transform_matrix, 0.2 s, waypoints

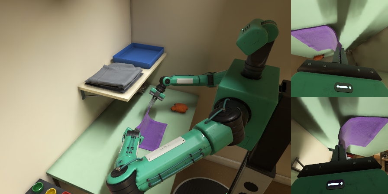R 593 -105 141, 18 69 -70, -91 -15 -39, 2. L 544 156 107, 39 -65 -65, 91 16 39, 3. Base. Camera 63 836 953, 43 -71 -56, -85 -53 2
right matrix: 0.375 -0.909 0.183 0.593 -0.708 -0.154 0.689 -0.105 -0.598 -0.388 -0.701 0.141; gripper: 0.002
left matrix: 0.149 0.908 0.391 0.544 0.741 0.159 -0.653 0.156 -0.655 0.387 -0.649 0.107; gripper: 0.003
base: 0.000 0.000 0.000

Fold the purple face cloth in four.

right matrix: 0.386 -0.902 0.194 0.598 -0.705 -0.153 0.693 -0.105 -0.595 -0.404 -0.695 0.136; gripper: 0.001
left matrix: 0.160 0.901 0.402 0.549 0.745 0.157 -0.648 0.157 -0.648 0.403 -0.646 0.102; gripper: 0.000
base: 0.000 0.000 0.001
